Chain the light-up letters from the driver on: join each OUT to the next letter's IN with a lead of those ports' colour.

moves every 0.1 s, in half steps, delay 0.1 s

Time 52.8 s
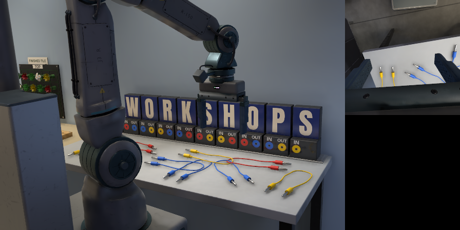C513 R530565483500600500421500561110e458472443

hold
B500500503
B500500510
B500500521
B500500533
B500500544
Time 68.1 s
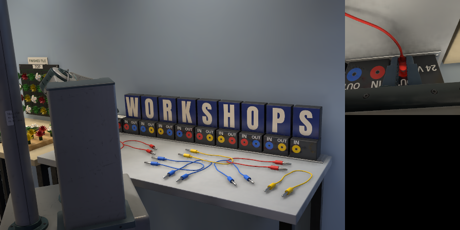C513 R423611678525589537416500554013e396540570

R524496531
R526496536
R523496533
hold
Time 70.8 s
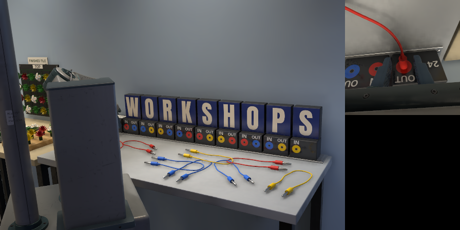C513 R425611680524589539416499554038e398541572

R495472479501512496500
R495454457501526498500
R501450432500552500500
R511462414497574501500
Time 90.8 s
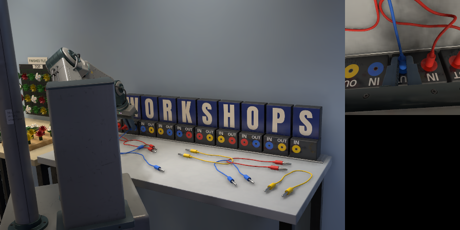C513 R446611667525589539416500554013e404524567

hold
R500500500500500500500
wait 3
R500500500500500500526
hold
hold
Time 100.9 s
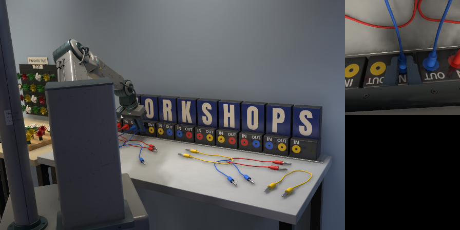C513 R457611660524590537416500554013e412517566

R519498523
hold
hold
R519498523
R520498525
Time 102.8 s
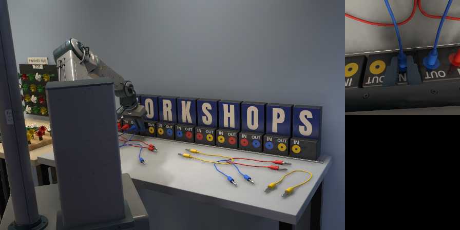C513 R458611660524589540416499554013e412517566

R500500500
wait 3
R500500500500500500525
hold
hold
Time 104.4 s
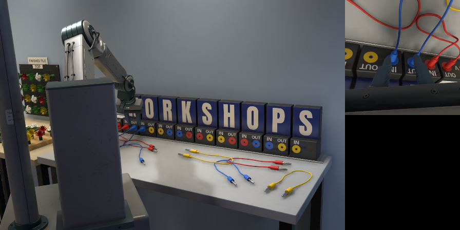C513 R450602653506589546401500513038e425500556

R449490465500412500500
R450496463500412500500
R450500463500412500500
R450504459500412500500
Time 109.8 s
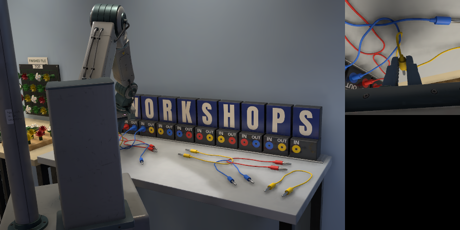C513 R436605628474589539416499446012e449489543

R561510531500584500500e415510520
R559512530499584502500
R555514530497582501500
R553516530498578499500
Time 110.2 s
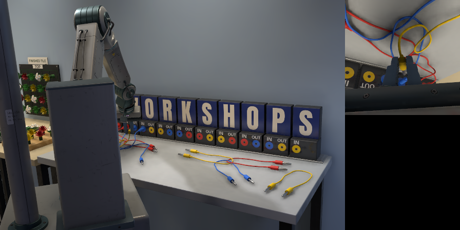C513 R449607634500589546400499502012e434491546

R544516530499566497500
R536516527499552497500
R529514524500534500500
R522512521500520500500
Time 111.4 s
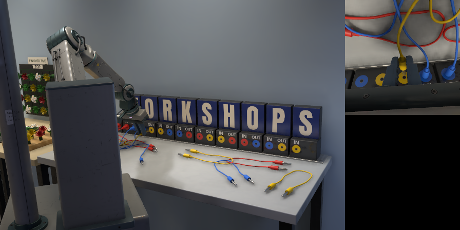C513 R461611643525588539416500554012e410507558

R514498519
R514500519
R515500521
R515500523
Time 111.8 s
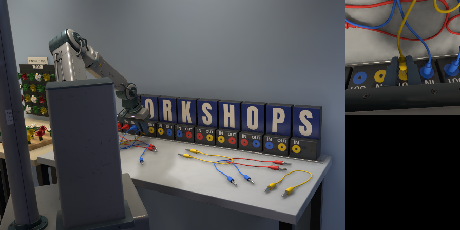C513 R463611646525589539416500555012e411509560

R515498521
R512498518
R512498518503500499500
R513498520
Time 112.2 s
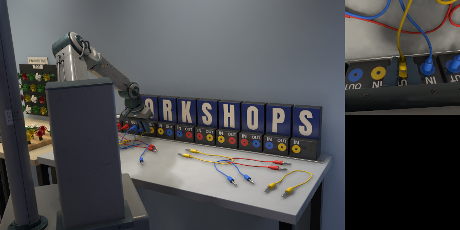C513 R465611650525589538416500554012e413511562

R514498519
R517498522
R517496522
R515496521
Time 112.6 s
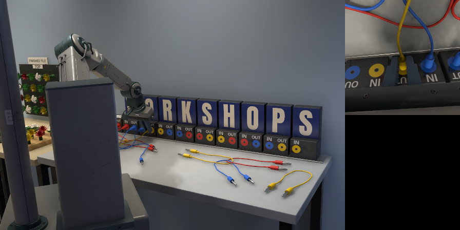C513 R467611652525589538416500554013e414513564

R515496517
hold
hold
R508496507
R501496498
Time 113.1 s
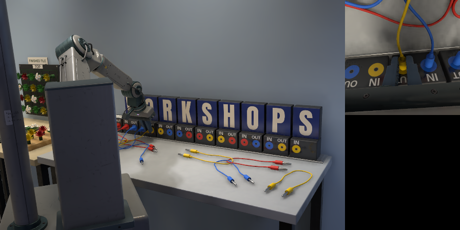C513 R467611653524590537416500554013e415514565

R501496496
R501496496e488500497
R499496497e487504499
hold
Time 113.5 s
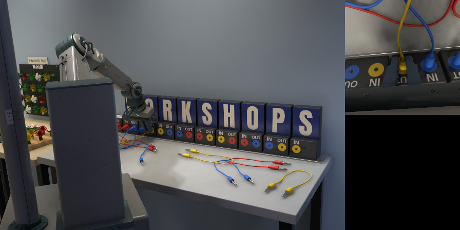C513 R467611653524589539416499554012e414513564

hold
R501498498500500500500 B500500500
hold
hold
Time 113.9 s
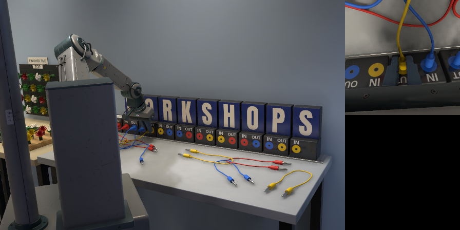C513 R467611653525589539416500554012e414513564

hold
R500500500500500500500
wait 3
R500500500500500500526
hold
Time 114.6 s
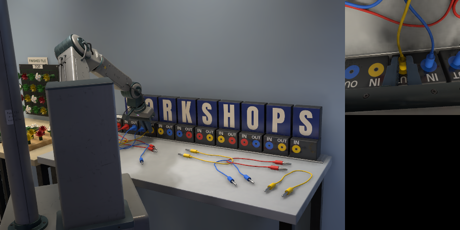C513 R467611653525589539416500554012e414513564

hold
hold
R497496497
R488480487501494498500
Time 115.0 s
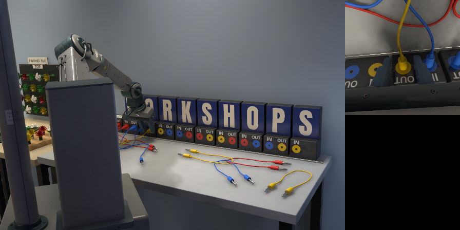C513 R467611653525589539416500554038e414513564

R477464476501482498500
R467464470500458500500
R462472470500434500500
R462480472502420501500
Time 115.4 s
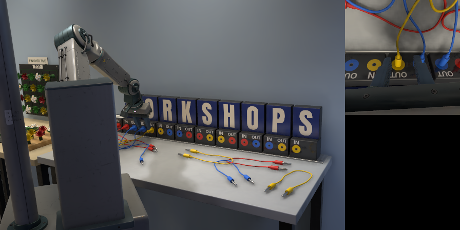C513 R462606648517589543407500537038e417505559

R457482472502414501500
R455486472500414500500
R456490470501414498500
R457494468500414500500e563494486
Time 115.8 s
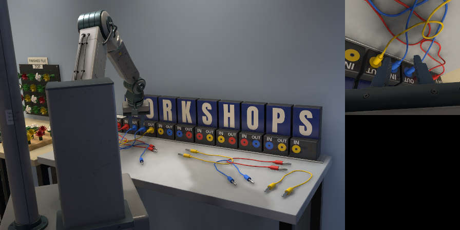C513 R454603642491589545402500479038e438494550

R458496466500414500500
R458498466500416500500
R458502464500416500500
R461502463500416500500
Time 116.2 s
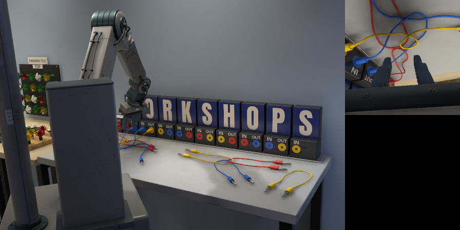C513 R445602635467589532430500428038e449494548

R462504461498414499500
R464502462499416497500
R465504463501416498500
R467504463500416500500
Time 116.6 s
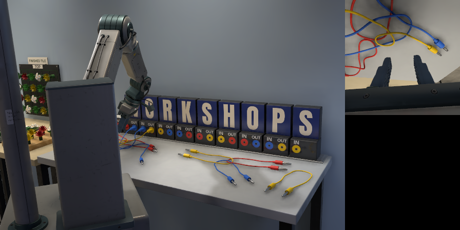C513 R437603628455589508482500402038e453497551

R470504462500418500500
R472504467500428500500
R475504471500440500500
R480504479498458499500
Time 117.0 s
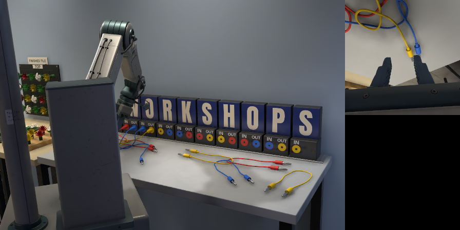C513 R431604620457589484536500407038e454501555

R487504484498472499500
hold
R499500497500496500500
hold
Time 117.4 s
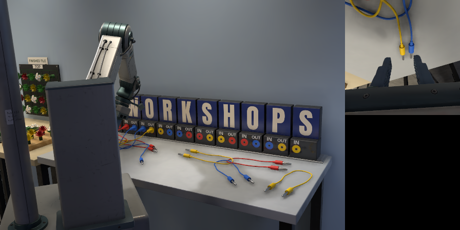C513 R429604618461589476552500414038e452503557

hold
R490510494
R479520487e487498501
R466538482
R462548481501502503500
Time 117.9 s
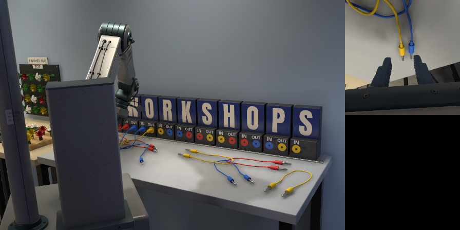C513 R426607616461589476551499414038e451503558

R470554484
R481546488
R490536494
R494524498
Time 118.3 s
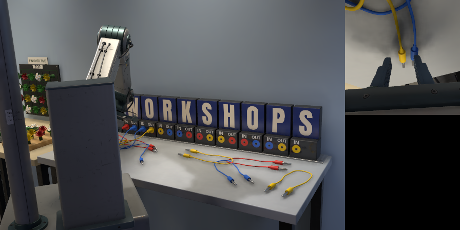C513 R421617613460589477551500414038e450505560

R498518499500500500462
hold
hold
hold
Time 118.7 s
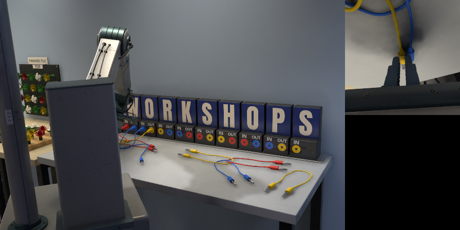C513 R421617613460589477551500414000e450506561

hold
hold
hold
R499502502
hold
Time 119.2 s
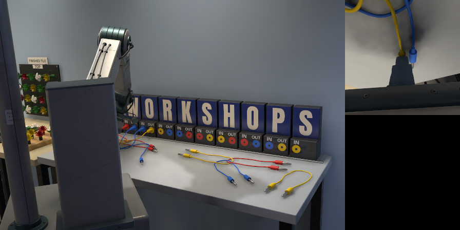C513 R421617613459589477551501414000e450506561

R499502502
hold
hold
R500500500
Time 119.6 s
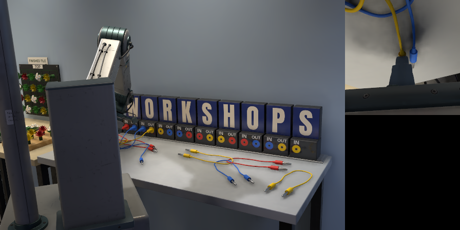C513 R421617614460589477551501414000e450506561

hold
hold
hold
R500500500500500500538
hold
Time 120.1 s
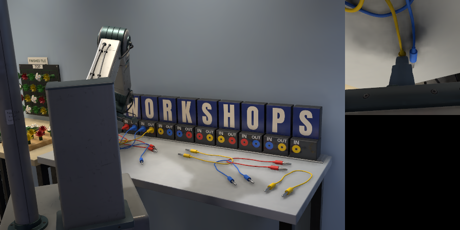C513 R421617614460589477551500414000e450506561

hold
hold
R500500500
R501488498
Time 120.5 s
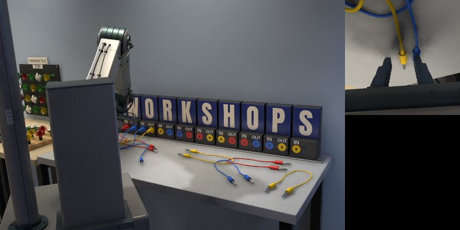C513 R421617614460589477551500414038e450506561

R504472500
R515448506501500498500
R527436513501500496500
R530446516502500494500
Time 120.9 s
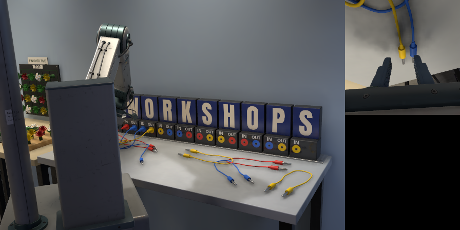C513 R422612614460589477551500414038e450504558

R526466515
R513486510
hold
R500500500
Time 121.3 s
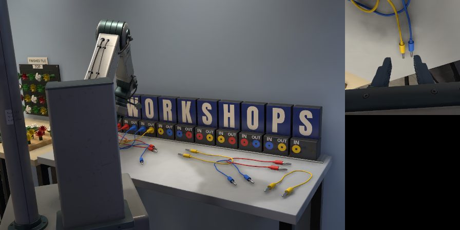C513 R427604617462590478551500414038e451501556

hold
hold
R497520503499500502492
R491540505
R488562508499500504500
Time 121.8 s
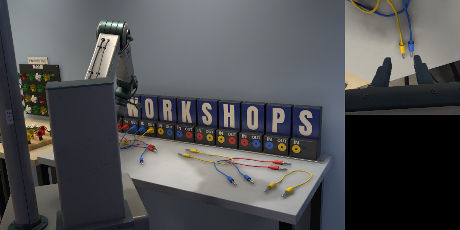C513 R427605617462590478551500414031e451502557

R488570508499500504500
R491562505499500504500
R497542501
R501520496
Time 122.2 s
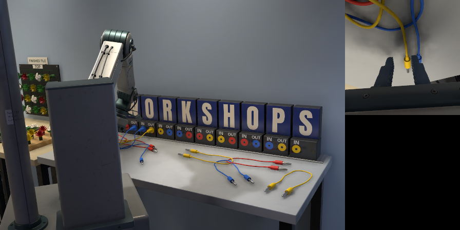C513 R425618618460588476551500414030e452510563

R506506491
R508500484
R511498478
R500498485
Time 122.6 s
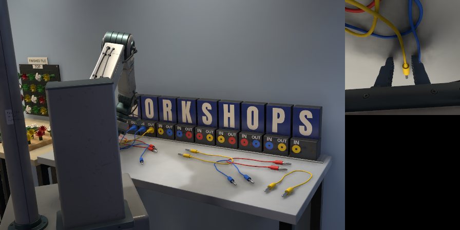C513 R425620617460588476551500414030e453510563

R483500495
R472502500
R471502497
R478502496
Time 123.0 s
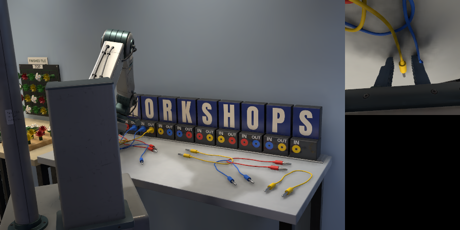C513 R423620615460588476551500414030e452509562

R487502495500500500470
R496502494
R500502494
R501502496
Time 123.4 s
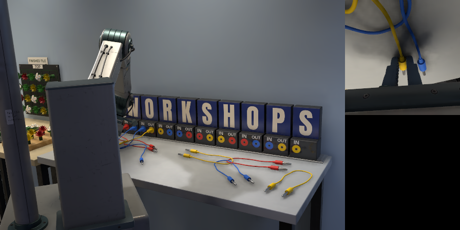C513 R420620614460588477551500414013e451508562

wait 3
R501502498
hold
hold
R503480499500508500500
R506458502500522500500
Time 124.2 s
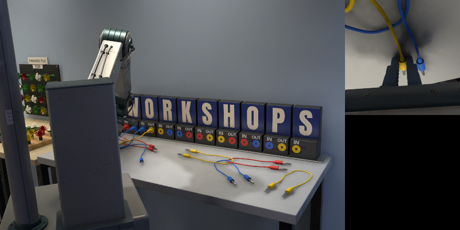C513 R420620614460588477551500414012e451508562

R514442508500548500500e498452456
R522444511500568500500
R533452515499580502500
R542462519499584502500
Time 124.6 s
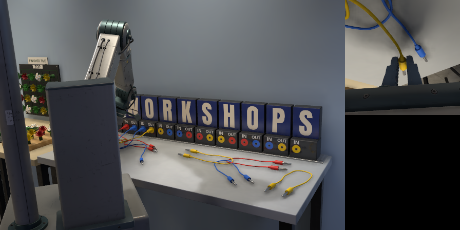C513 R423611615455589489524500403014e451500554

R554474521499586502500
R558482523500586500500
R562490522500586500500
R563498521500586500500
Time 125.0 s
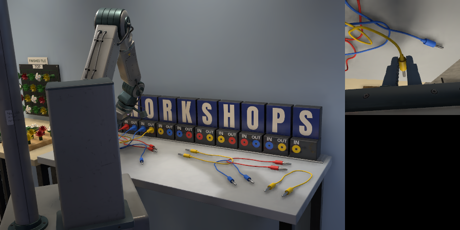C513 R433605619456588517465500406012e452492545

R565504521500586500500
R565504521500586500500
R565506521500584500500
R567508522500584500500
